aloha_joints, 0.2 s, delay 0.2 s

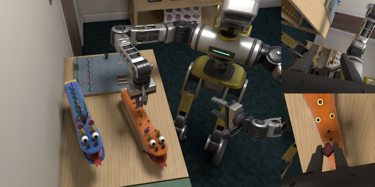R joints 100 50 -86 99 -82 101 3, 448 -233 193, -1 -1 -100, 73 -68 0, 22. L joints 68 53 -70 109 146 -68 13, 329 57 202, -44 -84 -31, -15 -27 95, 56. Torso joints 358. Base. Camera 1109 84 1107, -59 -28 -76, -44 90 1
[1.179, 0.928, -1.230, 1.900, 2.550, -1.187, 0.232, 0.51, 1.737, 0.868, -1.498, 1.728, -1.426, 1.765, 0.060, 0.20, 0.358, 0.000, 0.000, 0.000]

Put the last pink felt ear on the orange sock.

[1.178, 0.929, -1.230, 1.900, 2.551, -1.187, 0.231, 0.51, 1.728, 0.561, -1.498, 1.441, -1.455, 1.749, 0.046, 0.00, 0.358, 0.000, 0.000, 0.000]
